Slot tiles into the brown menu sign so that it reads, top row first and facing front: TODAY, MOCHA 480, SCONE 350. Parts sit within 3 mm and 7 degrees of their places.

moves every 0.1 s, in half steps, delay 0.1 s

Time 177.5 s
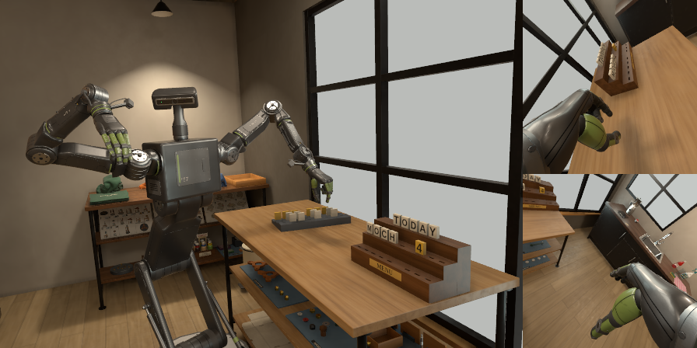C509 R386525538500600500569500427096t515488623i521606624m504606625r487607622l472604602e307516574 L556591651505600493431508571019t515477624i515430625m506457574r490460566l479461560e510494720

Le499488486
Le499490486
L500498500e498490487
L500498503e498492491
L504498512499506498500e496498505
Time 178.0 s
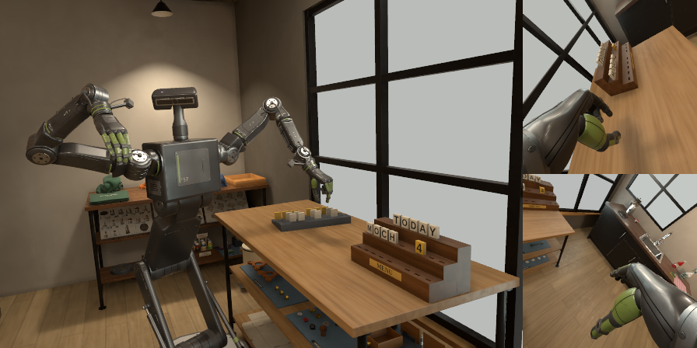C509 R386525538500600500569500427096t515488623i521606624m504606625r487607622l472604602e307516574 L556591651505600493431508571019t515477624i515430625m506457574r490460566l479461560e509491715

L509498526499512498500e494506522
L517498550500514500500
L524496572500516500500
L528500591501518502500e482522559
L532506603503520500500
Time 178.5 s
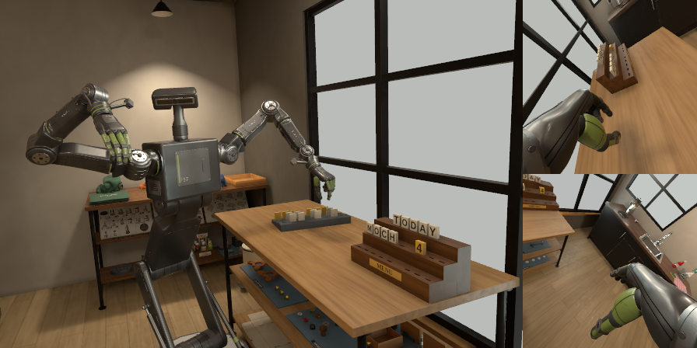C509 R386525538500600501569501427096t515488623i521606624m504606625r487607622l472604602e307516574 L561591663504600492440509579019t515477624i515430625m506457574r490460566l479461560e507493724

L535510604502520499500
L535516604500520500500
L535520606501520502500
L535526606503520500500
L535530604502520499500
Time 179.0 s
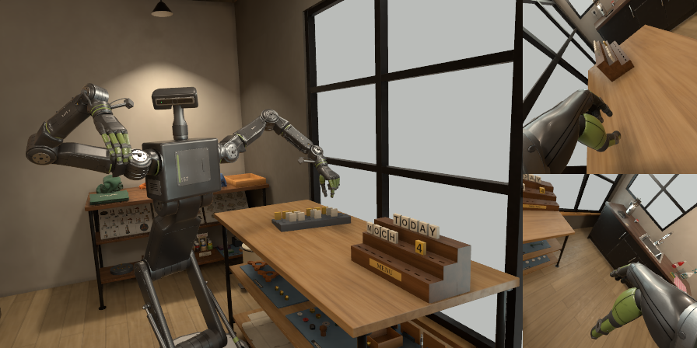C509 R386525538500600500569500427096t515488623i521606624m504606625r487607622l472604602e307516574 L571596693503600492456508590019t515477624i515430625m506457574r490460566l479461560e504504738

L535534604502520499500
L534540602501518502500
L534544595501516502500
L527548580503514500500
L520548560502512499500
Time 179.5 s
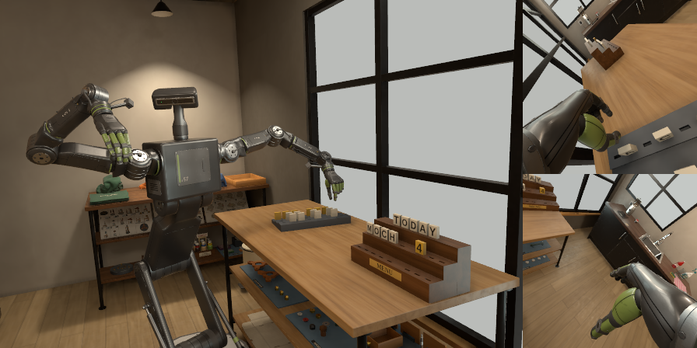C509 R386525538500600500569500427096t515488623i521606624m504606625r487607622l472604602e307516574 L580607720502600492473508596019t515477624i515430625m506457574r490460566l479461560e510525741

L512542536502506499500
L506530518
L502512506
hold
hold
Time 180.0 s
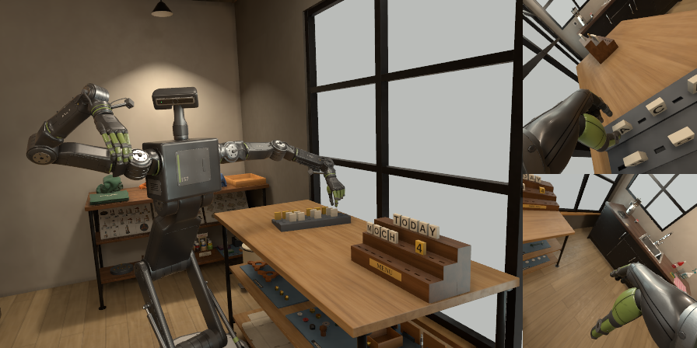C509 R386525538500600500569500427096t515488623i521606624m504606625r487607622l472604602e307516574 L583616728502600493477508597019t515477624i515430625m506457574r490460566l479461560e513543740

hold
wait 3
L500496497
hold
hold
L499500498500502500500t500499500i500501500
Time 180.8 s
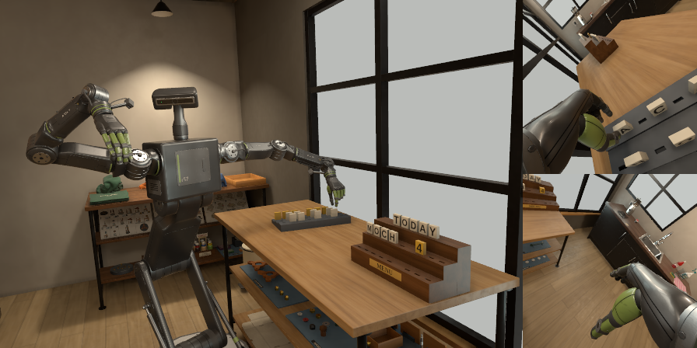C509 R386525538500600500569500427096t515488623i521606624m504606625r487607622l472604602e307516574 L583616728502600493476507597019t515477624i515430625m506457574r490460566l479461560e513543740

L498514497t500495500i500505500
L498526497
L497530500503500500500t500496500i500505500
L499526498t500496500i500505500
L500516500t500496500i500505500
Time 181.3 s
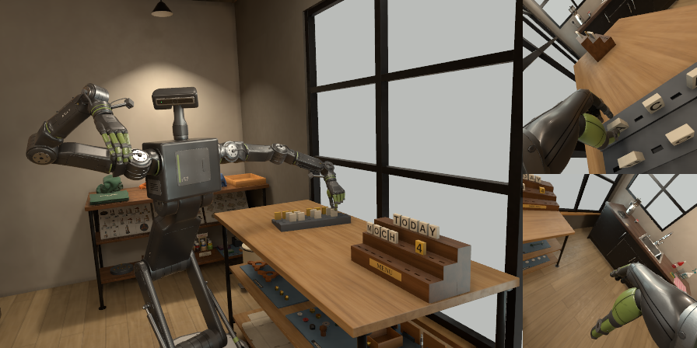C509 R386525538500600500569500427096t515488623i521606624m504606625r487607622l472604602e307516574 L583622728501600494477506597011t515472624i515435626m506457574r490460566l479461560e513548739

Li500505500
L499500498t500496500i500506500
Lt500496500i501506500
Lt500496500i501506500
Lt500499500i500502499
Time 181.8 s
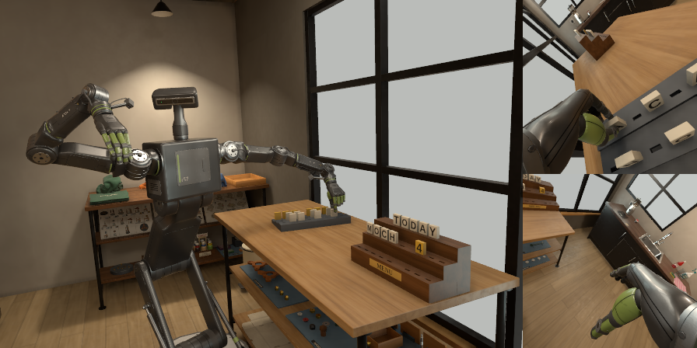C509 R386525538500600500569500427096t515488623i521606624m504606625r487607622l472604602e307516574 L583623728501600494477506597002t515467624i516442626m506457574r490460566l479461560e513550738

Lt501494498i501507497m500500499r500499499l500499499
Lt501488496i502512495m500500497r500500497l501500497
L500496500t501485495i502514495l501500497
L499482498t501486495m500500497r500500497l501499497
L498462497m500500497r500500497l501500497
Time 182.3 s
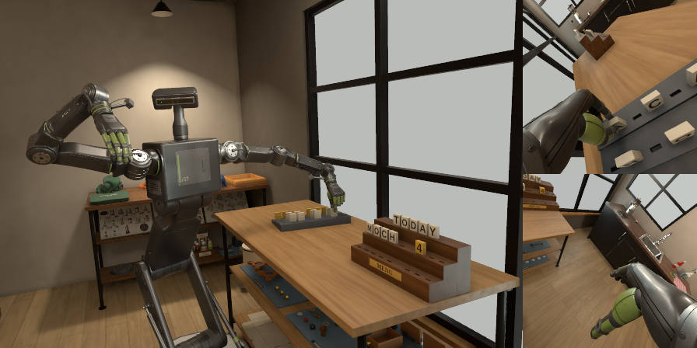C509 R386525538500600500569500427096t515488623i521606624m504606625r487607622l472604602e307516574 L583623728501600494477506597000t515466624i516444625m506457572r490460563l479461557e513550738

L497440492499494498500m500500497r500500497l501500498
L496428481499488498500t502487496m500500497r500500497l500500498
L490434457500486500500
L484448435498482501500m500500497r500499497l500500498
L478458411498478501500e477414500
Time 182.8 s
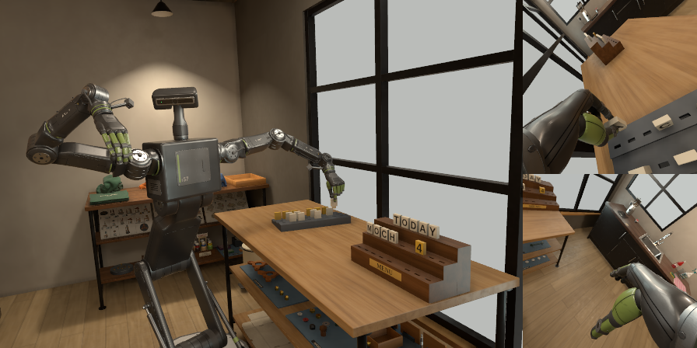C509 R386525538500600500569500427096t515488623i521606624m504606625r487607622l472604602e307516574 L581608721502600494469507595000t515466624i516444625m506456568r490460559l479460554e512529741

L475462394500478500500m500500497l500499498
L472466383500478500500
L473468380500476500500m500499498r500499499
L473472380500476500500
L474476382500476500500m500499498r499499499l500499499
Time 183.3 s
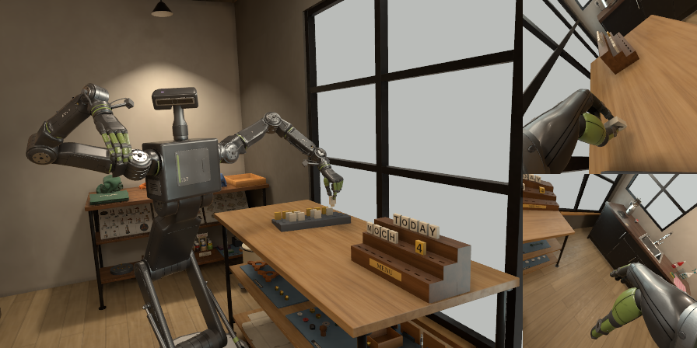C509 R386525538500600500569500427096t515488623i521606624m504606625r487607622l472604602e307516574 L574598691503600495448506585001t515466624i516444625m506456564r490459557l478459552e507508737

L474478382497476500500
L474480382497478500500
L475484384499480498500r500498499
L476488388500480500500
L478492401500482500500
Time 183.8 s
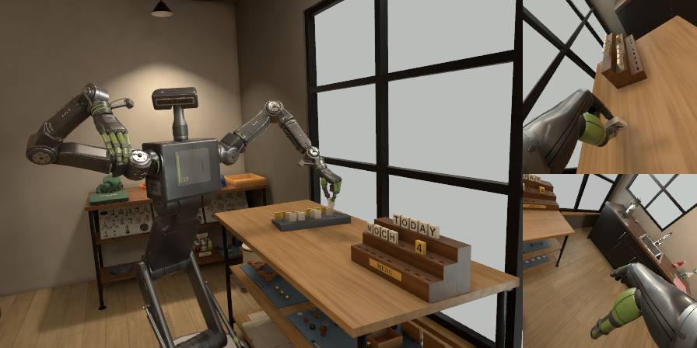C509 R386525538500600500569500427096t515488623i521606624m504606625r487607622l472604602e307516574 L567593658504600495431506572001t515466624i516444625m506455563r490457556l478458551e511494718

L482494419499486498500
L488498447497492500500
L491500472
L497500490
hold
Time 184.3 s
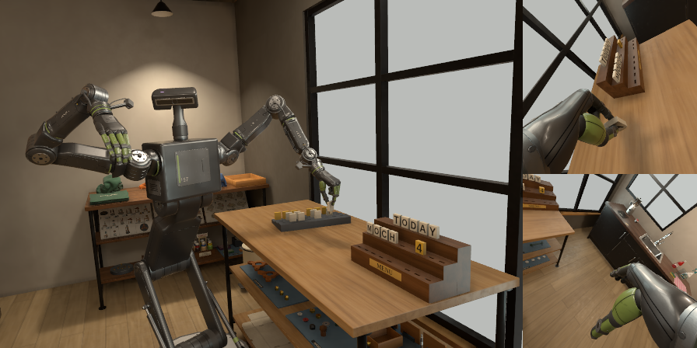C509 R386525538500600501569501427096t515488623i521606624m504606625r487607622l472604602e307516574 L563593642504600495425506566001t515466624i516444625m506455563r490457555l478458551e513490701

hold
hold
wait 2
L500498503
L499498506
hold
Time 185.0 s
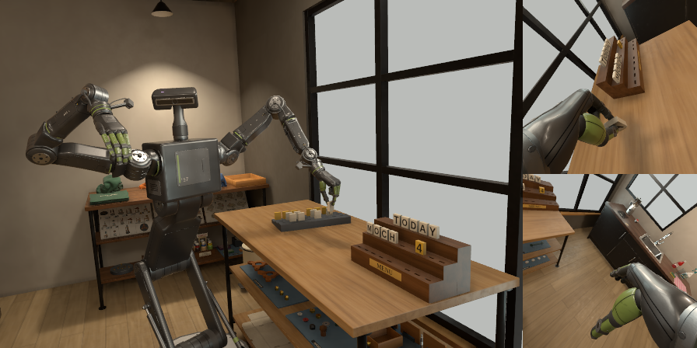C509 R386525538500600501569500427096t515488623i521606624m504606625r487607622l472604602e307516574 L563593642504600495425507566001t515466624i516444625m506455563r490457555l478458551e514490701

hold
hold
B502498502
B509494509
B518489519
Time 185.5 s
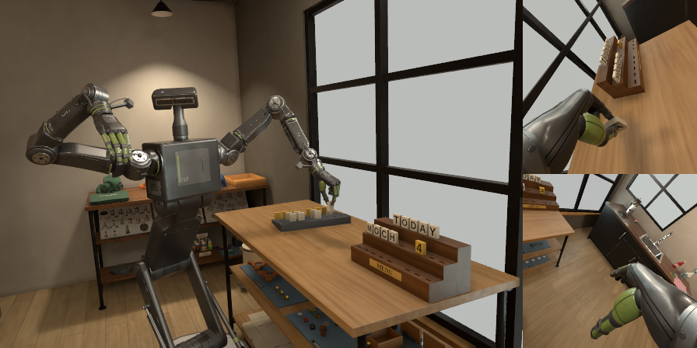C509 R386525538500600500569500427096t515488623i521606624m504606625r487607622l472604602e307516573 L563593643504600495425507566001t515466624i516444625m506455563r490457555l478458551e513490701

B527483528
B536478536
Lt503486496 B543473544
B549470550
B553468554
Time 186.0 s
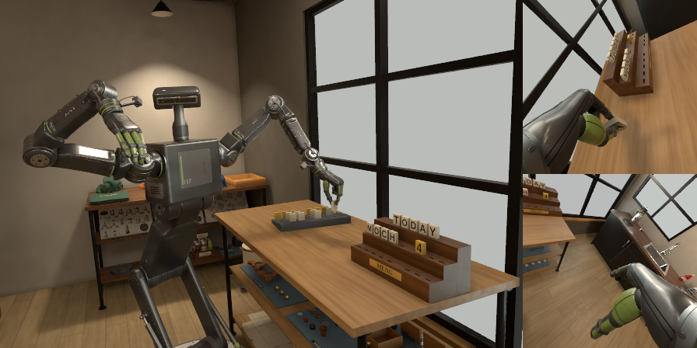C509 R404525518500600500577500436096t515488623i521606624m504606625r487607622l472604602e323516543 L568593642505600495418507557001t515466624i516444625m506455563r490457555l478458551e512490694

B555467556
B555467557
B555468556
B552469554
B548471549
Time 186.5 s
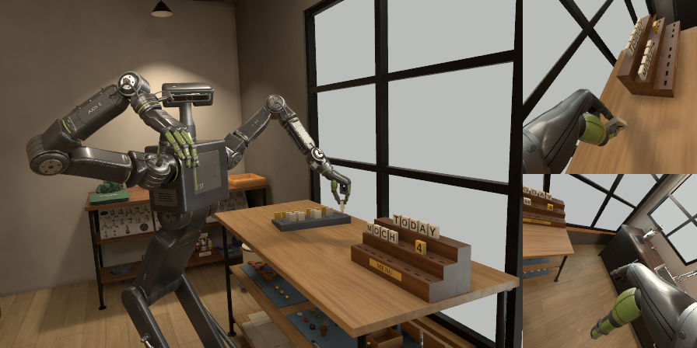C509 R444525486500600501589501454096t515488623i521606624m504606625r487607622l472604602e358516495 L577593643506600497408507538001t516465624i516444625m506455563r490457555l478458551e511490683

B542475543
B534479535
B526483527
B517489518
B507495508
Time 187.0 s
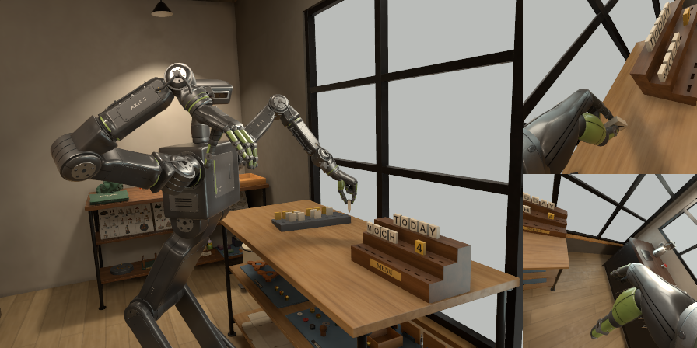C509 R477525469499600501595501468096t515488623i521606624m504606625r487607622l472604602e390516465 L584593645506600498403506523001t516465624i516444625m506455563r490457555l478458551e512490675

hold
hold
hold
hold
hold
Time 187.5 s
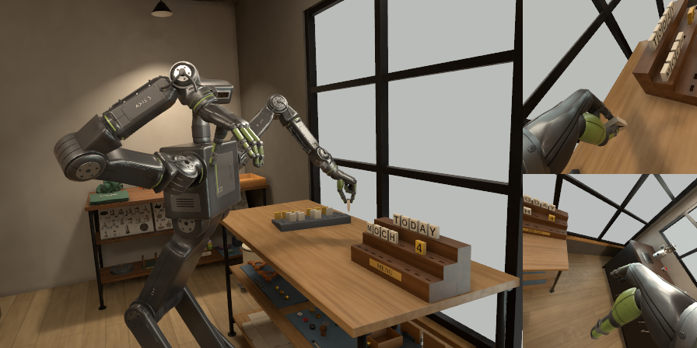C509 R478525470500600500595500469096t515488623i521606624m504606625r487607622l472604602e393516463 L584593646507600497403507522001t516465624i516444625m506455563r490457555l478458551e512490674

hold
hold
hold
hold
hold
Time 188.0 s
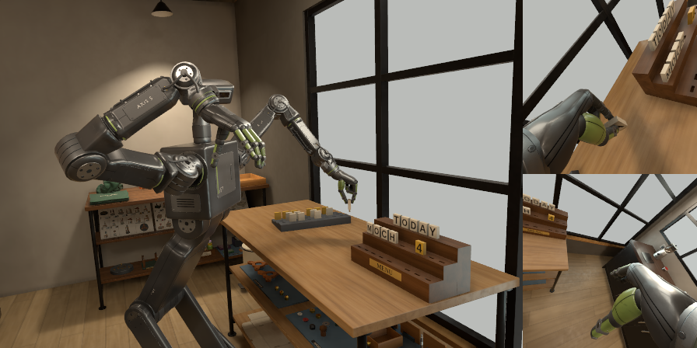C509 R479525469500600500595501469096t515488623i521606624m504606625r487607622l472604602e393516462 L584593646506600498403507522001t516465624i516444625m506455563r490457555l478458551e512490673

Le498504507
Le495508514
Le496512518
Le494512519
Le494514522
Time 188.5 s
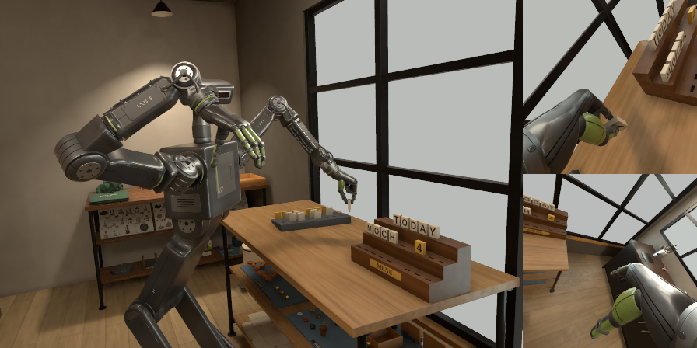C509 R479525469500600500595501469096t515488623i521606624m504606625r487607622l472604602e393516463 L584593646506600498403507522001t516465624i516444625m506455563r490457555l478458551e511491676

Le492518526
Le492522529
L498500501e490528533
Le488534537
Le487542542
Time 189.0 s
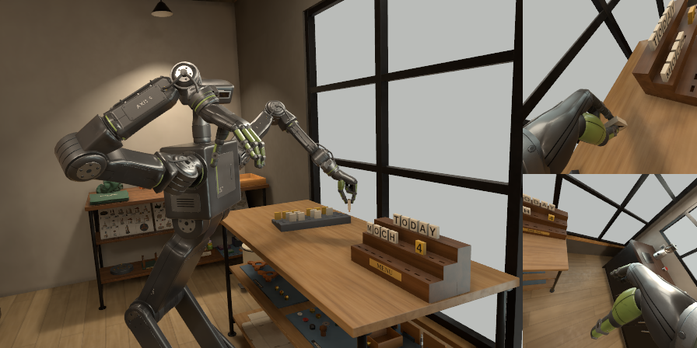C509 R479525469500600500595501469096t515488623i521606624m504606625r487607622l472604602e393516462 L584593646506600498403507522001t516465624i516444625m506455563r490457555l478458551e509497683

L499498498e485552546
L499500498e483562548
Le484568545
Le484570539
L498484501e481562534
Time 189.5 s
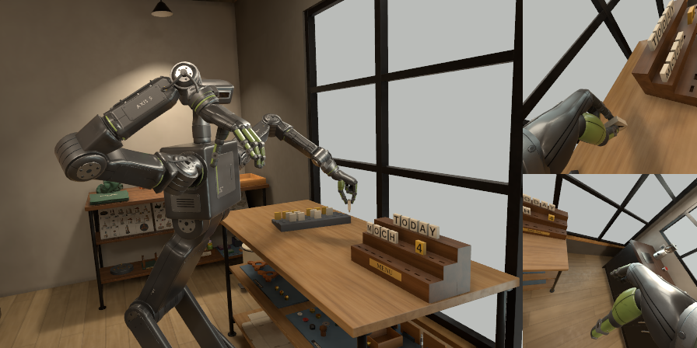C509 R479525469500600500595500469096t515488623i521606624m504606625r487607622l472604602e393516462 L584593646507600498403507522001t516465624i516444625m506455563r490457555l478458551e505512696

L500426500e474520522
L499374498e472480509
L496374498e477466500
L497404500e486468495
L500442500e495482496
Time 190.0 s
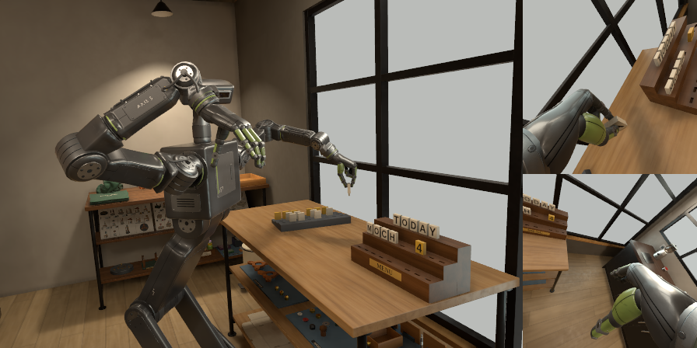C509 R479525469500600500595500469096t515488623i521606624m504606625r487607622l472604602e393516462 L584572646507600498403507522001t516465624i516444625m506455562r490457555l478458551e498515701

L501472502e499488496
Lt501486495e500494497
L500498500
hold
hold
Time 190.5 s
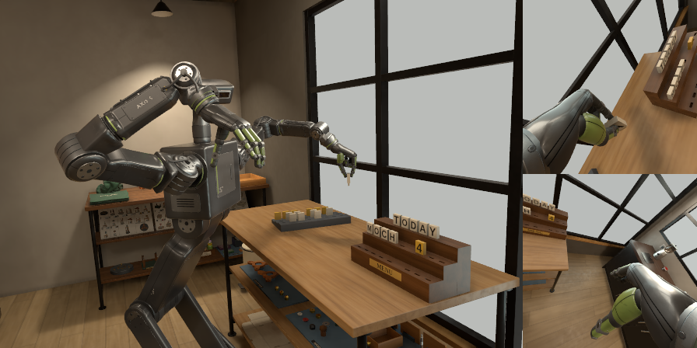C509 R479525469500600500595500469096t515488623i521606624m504606625r487607622l472604602e393516462 L584564646507600498403507521001t515465624i516444625m506455562r490457555l478458551e498512700

hold
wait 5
L498498504
L497498510500498500500
L498500517498496501500
L497500520500494500500
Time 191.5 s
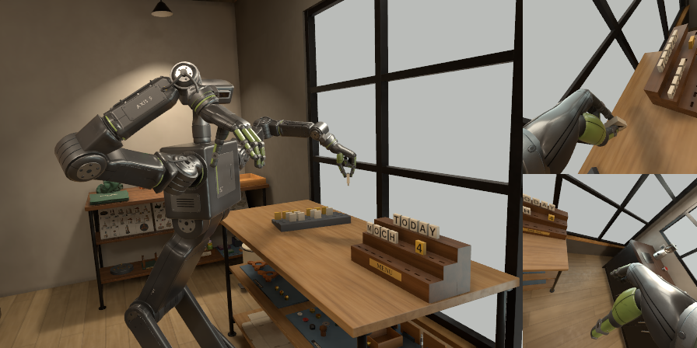C509 R479525469500600500595500469096t515488623i521606624m504606625r487607622l472604602e393516462 L584565647507600498402507521001t515465624i516444625m506455562r490457555l478458551e497513701

L495500524500494500500e488504507
L495502526500494500500
L493502528500492500500
L492506529501490502500e486516511
L490508527501492502500e486516511
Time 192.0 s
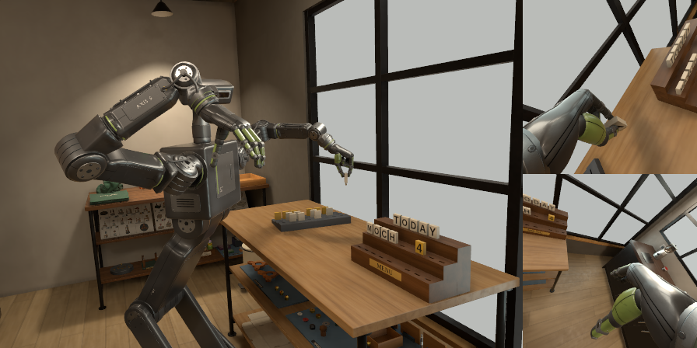C509 R479525469500600500595500469096t515488623i521606624m504606625r487607622l472604602e393516462 L583565654506600498401507514001t515465624i516444625m506455562r490457555l478458551e494517704

L491510524502492499500
L492516519500492500500e490534513
L492518513500494500500e496546511
L493518508e499550508
L494518499e504546505
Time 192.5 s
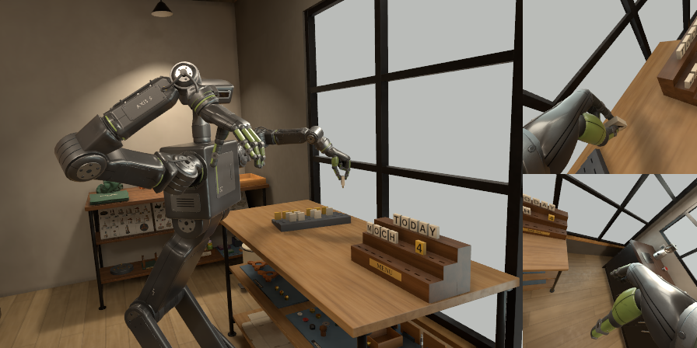C509 R479525469500600500595500469096t515488623i521606624m504606625r487607622l472604602e393516462 L581570660507600498401507507001t515465624i516444625m506455562r490457555l478458551e491526707

L496516491e507542502
L498516484e513540500
L499516476501504502500
L500514467500506500500e518536494
Re502500499 L503510460500508500500e523528490
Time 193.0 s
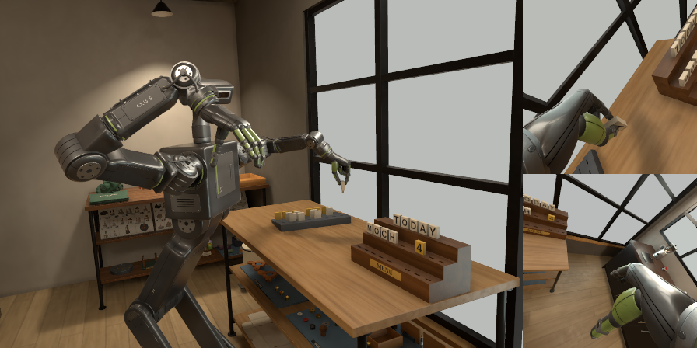C509 R479525469500600500595500469096t515488623i521606624m504606625r487607622l472604602e393516462 L580574656507600499401507509001t515465624i516444625m506455562r490457555l478458551e493538707

L502506453500510500500e530526487
L504500442500514500500e538522484
L504496439500514500500e538514481
L506488438500514500500e544512475
L506486435500512500500e545506474
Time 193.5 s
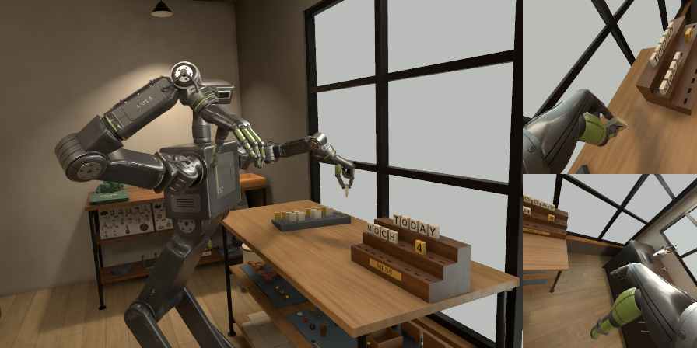C509 R479525469500600500595500469096t515488623i521606624m504606625r487607622l472604602e393516462 L581575641506600498402507520001t515465624i516444625m506455562r490457555l478458551e502544703

L507484430500510500500e550500467
L505480424e552492466
L504480419499498498500e556484458
L504478419499492498500e558478451
L503478420500486500500e561470444
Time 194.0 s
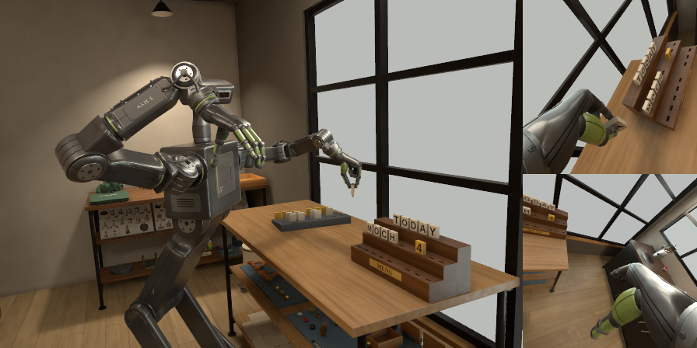C509 R479525469500600500595501469096t515488623i521606624m504606625r487607622l472604602e393517462 L583571620507600498403507524001t515465624i516444626m506455563r490457555l478458551e516543693

L502476423500480500500e556460438
Re495496504 L502474426500476500500e552450433
L501470432500474500500e546442431
L500470440500474500500e537444432
L499466448499472498500e528442434
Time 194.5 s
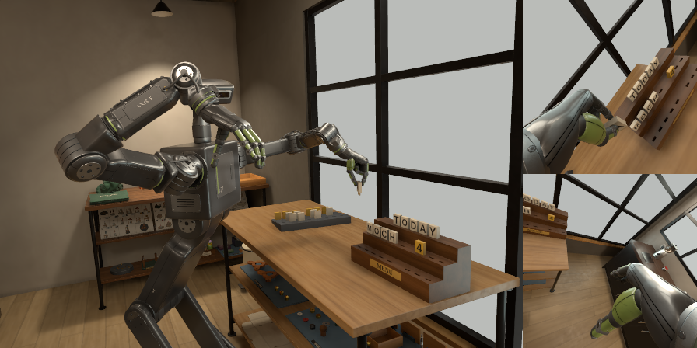C509 R479525469499600500595501469096t515488623i521606624m504606625r487607622l472604602e393516462 L584564599506600499400506504001t515465624i516444626m506455562r490457555l478458551e531531676

L500466457500470500500e519438436
L504462465500472500500e512438439
L504462472500474500500e506446445
L503464480500476500500e501452452
L504466485500478500500e498456457
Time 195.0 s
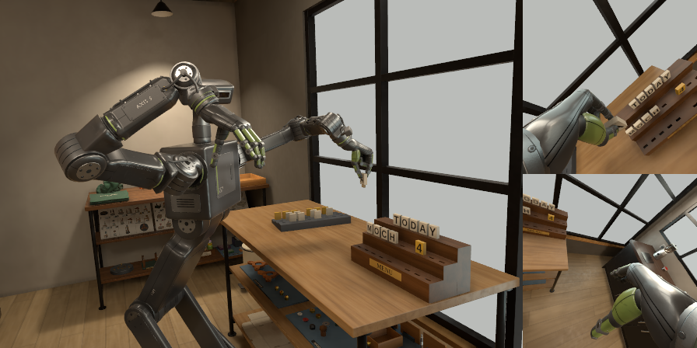C509 R479525468500600500595501469096t515488623i521606624m504606625r487607622l472604602e393516463 L585555588506600501403506477001t515465624i516444626m506455562r490457555l478458551e536515658

L502468489500480500500e497464462
L502472493500484500500e496470468
L502478496500488500500e496478475
L502482499500492500500e497484482
L498488501499494498500
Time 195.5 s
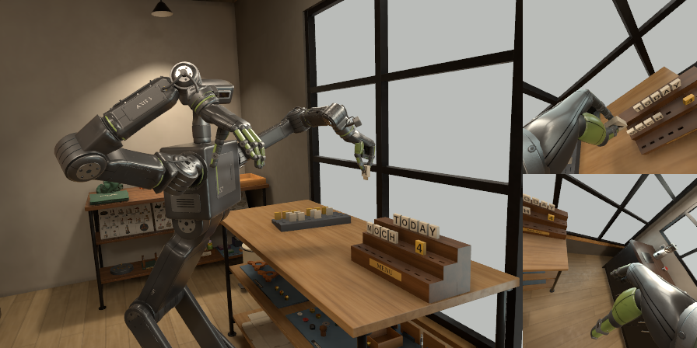C509 R479525469500600500595501469096t515488623i521606624m504606625r487607622l472604602e393516463 L586548585506600502408506462001t515465624i516444626m506455562r490457555l478458551e535505649

hold
hold
L500498503
hold
L500498500
L503498498
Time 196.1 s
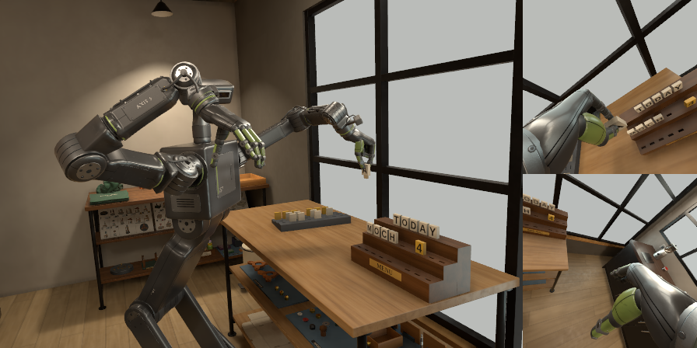C509 R479525469500600500595501469096t515488623i521606624m504606625r487607622l472604602e393516462 L586547585507600501408507460001t515465624i516444626m506455562r490457555l478458551e534504648

L511498492
L523502480
L532510469
L540524460
L545540456
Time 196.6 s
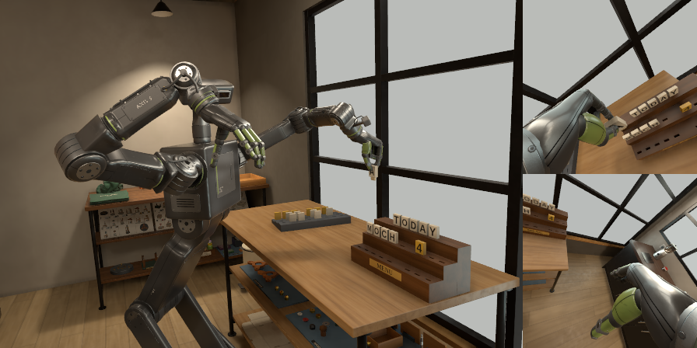C509 R479525469500600500595500469096t515488623i521606624m504606625r487607622l472604602e393516462 L592549579506600502408506460001t515465624i516444626m506455562r490457555l478458551e536506642

L548560457e514532439
L548576457
L546594458
L541612462
L533632470e510576443
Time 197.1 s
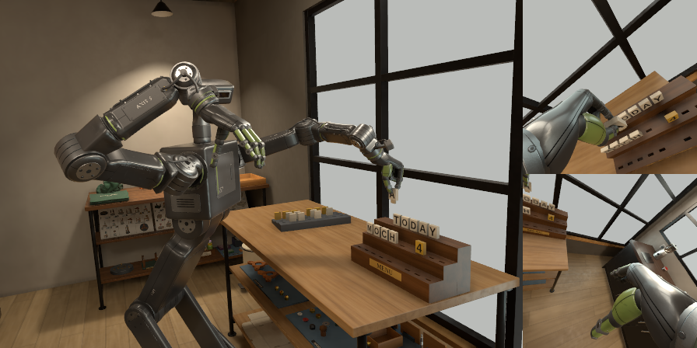C509 R479525469500600500595500469096t515488623i521606624m504606625r487607622l472604602e393516463 L605570566505600502408506460001t515465624i516444626m506455562r490457555l478458551e540517624

L521634482500500497500e504572455
L510602490
L503568498
L500542503
L497528502
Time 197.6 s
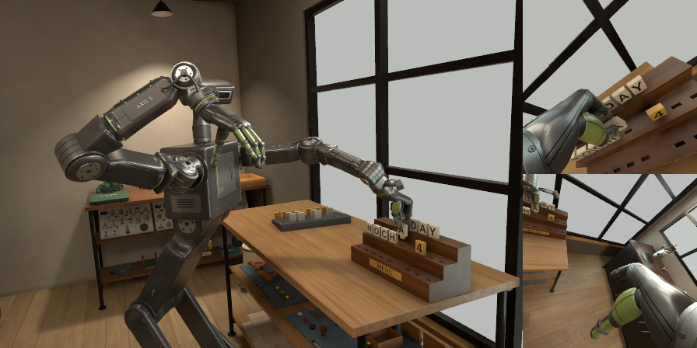C509 R479525468500600500595500469096t515488623i521606624m504606625r487607622l472604602e393516463 L610598561506600502408507460001t515465624i516444626m506455563r490457555l478458551e541534614

L498512504
hold
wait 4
L498496504
hold
hold
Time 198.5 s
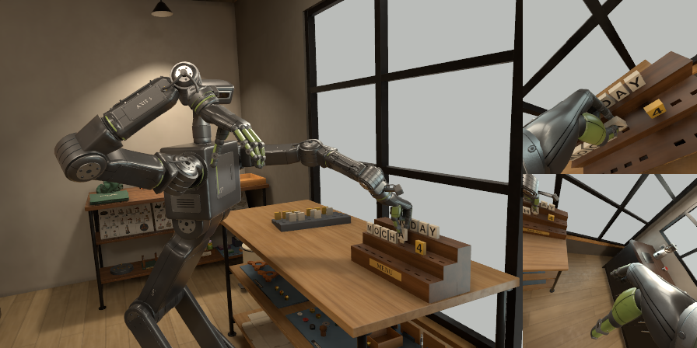C509 R479525469500600500595501469096t515488623i521606624m504606625r487607622l472604602e393516463 L609601562507600502408507460001t515465624i516444626m506455562r490457555l478458551e541536614

L498498504
L497502502498502501500
L496506501497502502500
L494508502
L497508502
L500508503
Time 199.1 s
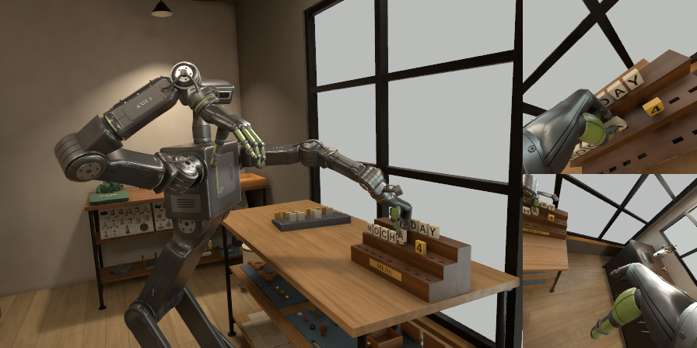C509 R479525469500600500595501469096t515488623i521606624m504606625r487607622l472604602e393516463 L609602561505600501408505461001t515465624i516444626m506455562r490457555l478458551e541537615

L500510503
L497510502
L497510502
L498508504
L498506504
